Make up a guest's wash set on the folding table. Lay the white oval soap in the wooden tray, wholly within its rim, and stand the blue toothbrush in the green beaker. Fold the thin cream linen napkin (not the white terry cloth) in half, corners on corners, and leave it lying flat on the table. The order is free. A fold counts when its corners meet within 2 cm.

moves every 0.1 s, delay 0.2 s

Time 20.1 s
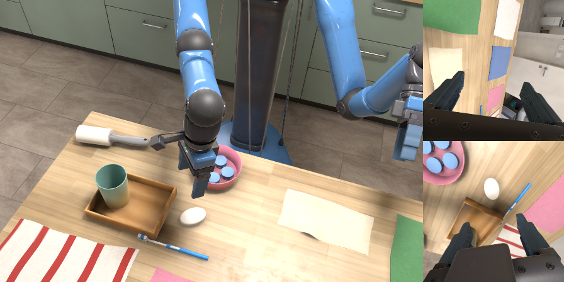C550 R491699390485599494540501408076e492663470 L609678392477564426474423441094e608711469

hold
R500501500 L500501500
R500506500e500507500 L500506500e500507500
R500513500e500515500 L500514501e500514500
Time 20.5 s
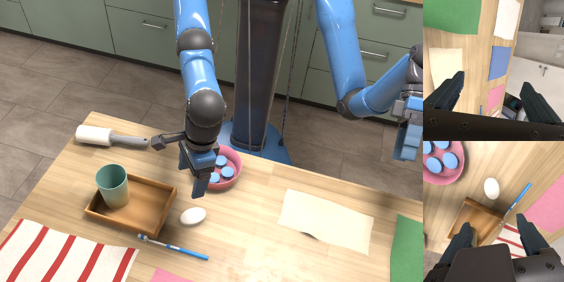C550 R491699390484599494540501408076e492663470 L609678392477564426474423441094e608711469

R500520500e500521500 L500520500e500520501
R500525500e500523501 L500525500e499523503
R500525500e500523501 L500525500e499523503
R500521500e500521500 L500520500e500521501
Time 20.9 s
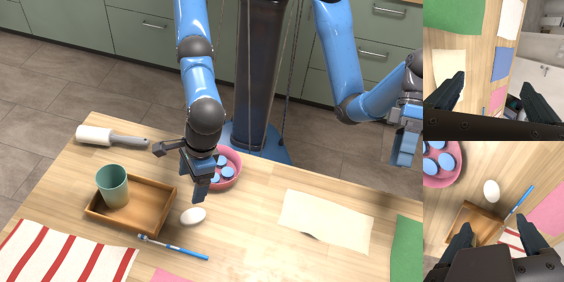C550 R491706390484599494540501408076e492668470 L609685392477564426474423441094e607717469

R500520501e500521500 L500519500e500520500
R500519501e500521500 L500519501e500520500
R500519500e500520500 L500519501e500520499
R500520500e500520500 L500519500e500520500
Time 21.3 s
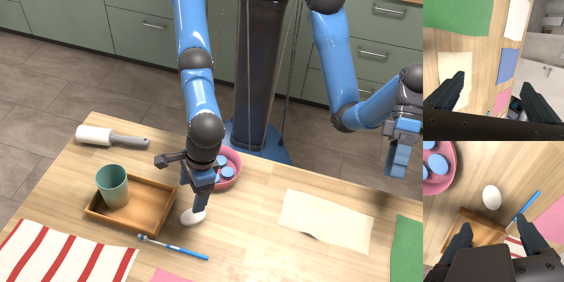C550 R491716390484599494540501408076e492678470 L609695392477564426474423441094e607727470

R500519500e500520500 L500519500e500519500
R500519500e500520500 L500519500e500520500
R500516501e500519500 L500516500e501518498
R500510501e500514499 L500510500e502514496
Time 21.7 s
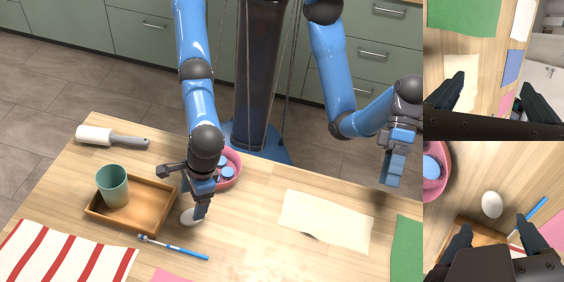C550 R491725390484599494540501408076e492687470 L609704392477564426474423441094e607736470

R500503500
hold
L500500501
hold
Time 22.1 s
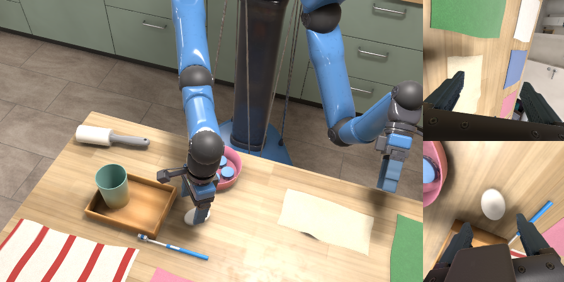C550 R491728390484599494540501408076e492693470 L609708391477564426474423441094e608741468

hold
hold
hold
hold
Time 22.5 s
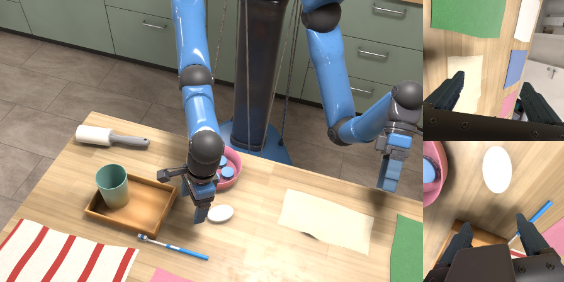C550 R491728390484599494540501408076e492692470 L609708392477564426474423441094e608741469

R508501502
R518503503
R531505505500501500500
R541507506
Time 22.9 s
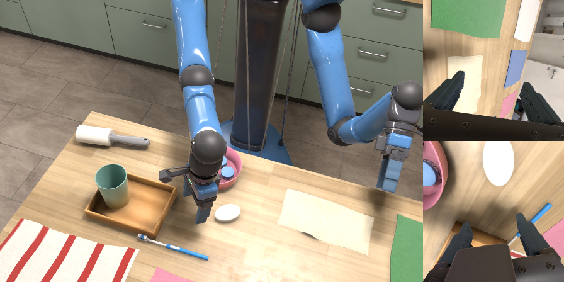C550 R494729390484599494540501408076e493693470 L609708392477564426474423441094e608741469

R540512506499501501500
R531516505
R517520504500501500500
R506520501
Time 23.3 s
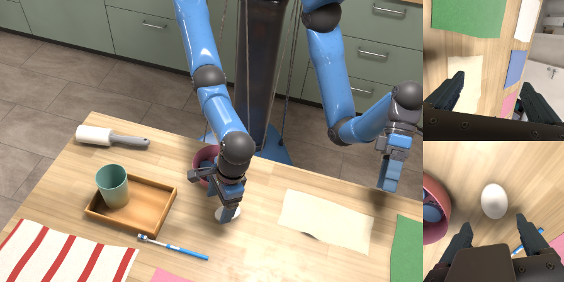C550 R510733393483598493538500408076e501694472 L609708392477564426474423441094e608741469

R501515500
R500509500
hold
R500501501
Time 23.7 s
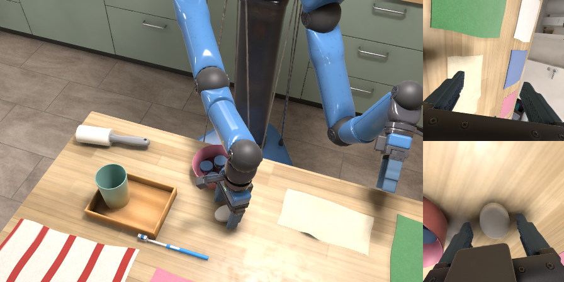C550 R513740393483598494537500407076e504697473 L609708391477564426474423441094e608741469

R500500500500500500464
hold
hold
hold
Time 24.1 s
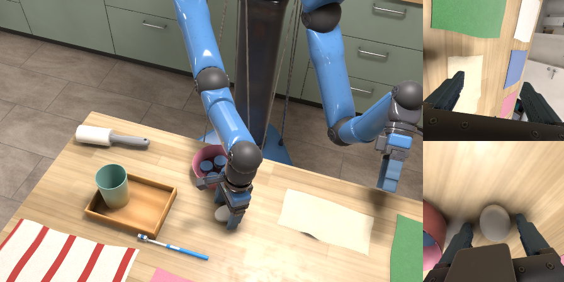C550 R513741393483598494537500407076e504697473 L609708392477564426474423441094e608741469

hold
hold
hold
hold
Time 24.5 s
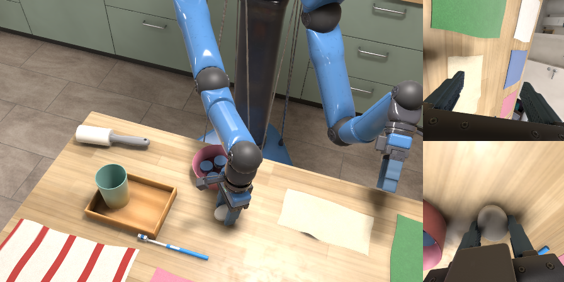C550 R513741393483598494537500407047e504697473 L609708392477564426474423441094e608741469

R500499501
R500495501
R500490500
R500482500
R500478500
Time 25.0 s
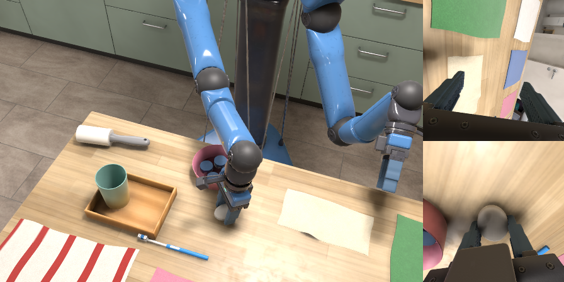C550 R513741393483598494537500407047e504697473 L609708392477564426474423441094e608741469

R500481500
R500487501
R500494501
hold
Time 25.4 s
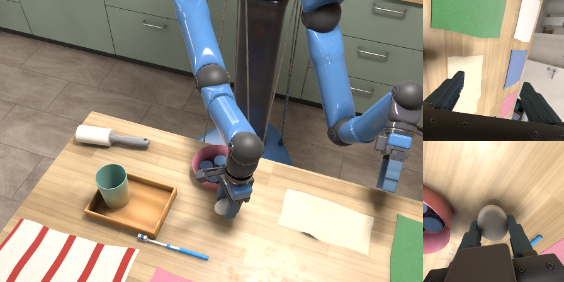C550 R513733393483598494537500407047e504694472 L609708392477564426474423441094e608741469

R500499500
hold
R499499500
R492499501
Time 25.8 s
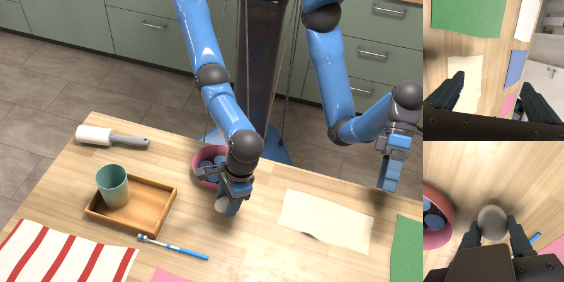C550 R513731393483598494537500407047e504693472 L609708392477564426474423441094e608741469

R483498501500501500500
R471498501499503500500
R461497501499504500500
R455496501496504500500
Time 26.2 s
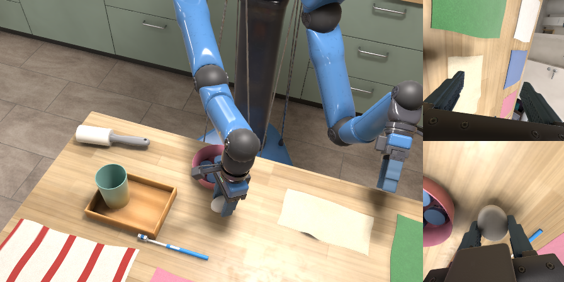C550 R509731393483598494537500407047e502695472 L609708392477564426474423441094e608741469

R454495501493503500500
R453495501492503501500
R451495500493504501500
R450496501495504501500
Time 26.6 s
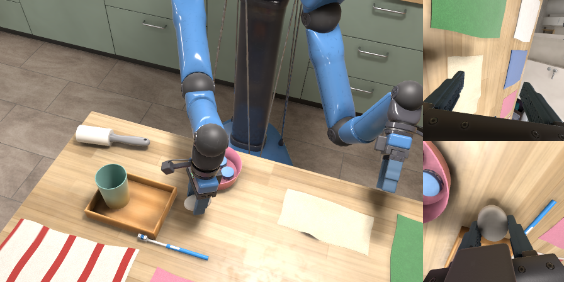C550 R491729394483598488532494405047e492704473 L609708391477564426474423441094e608741469

R450496502498504502500
R456499502503505501500
R464503503506505500500
R478512503508504500500
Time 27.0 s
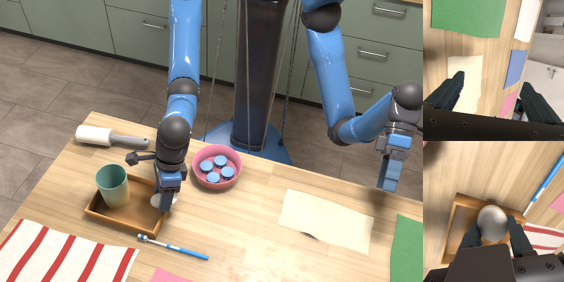C550 R469728394481596482526487404047e481709475 L609708392477564426474423441094e608741469

R491519503509503499500
R498520502507501499500
R500518501503500500500
R500513501501500500500
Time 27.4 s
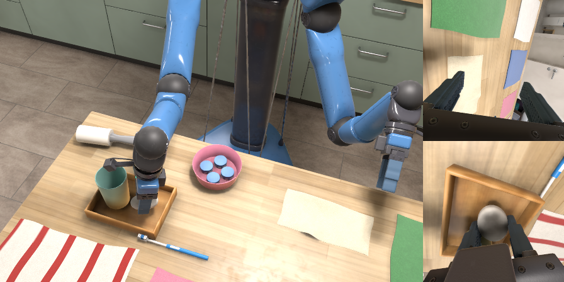C550 R458733395481598495520499402047e476703473 L609708392477564426474423441094e608741469

R500508501
hold
hold
hold
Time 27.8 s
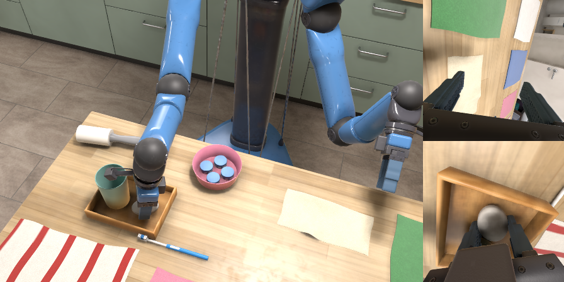C550 R458739395481598498520502402047e475704473 L609708392477564426474423441094e608741469

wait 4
R500499500500500500514
hold
hold
hold
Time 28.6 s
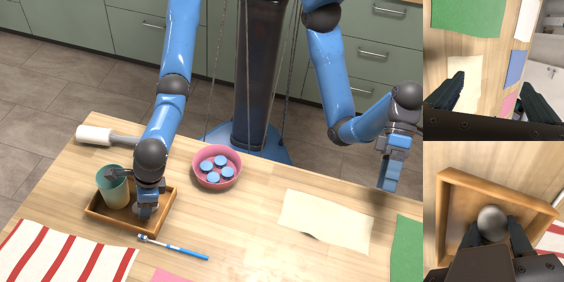C550 R458739395481598498520502402047e475704473 L609708392477564426474423441094e608741469

hold
hold
R500497501
R500492501
R500485500498500500500
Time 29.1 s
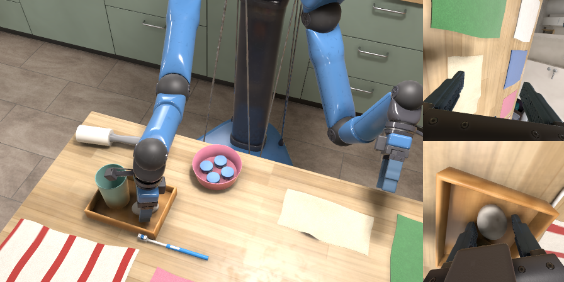C550 R458739395481598498520502402061e475704473 L609708392477564426474423441094e608741469

R500477499495499501500
R501474498493500501500
R502477497493501500500
R504484494495504498495
